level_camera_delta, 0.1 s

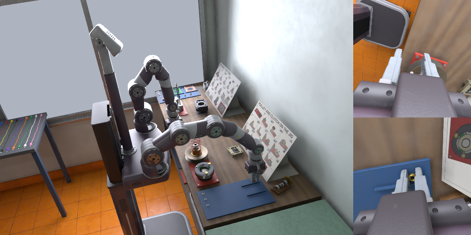R 294 1168 1167, 0 100 -1, 97 0 22, 14. L -123 1058 1485, 0 100 0, 93 0 37, 39. Base. Camera 1188, -6 53 85, 99 11 0

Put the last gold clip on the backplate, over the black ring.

R498479501500501500486 B500500500
